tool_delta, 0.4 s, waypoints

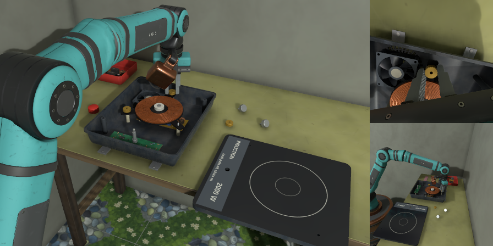R -32 584 969, 0 100 0, 100 0 7, 22. Base. Camera 639, 1 59 80, 100 -1 0

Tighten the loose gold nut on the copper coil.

R500500500500500514478 B500500500
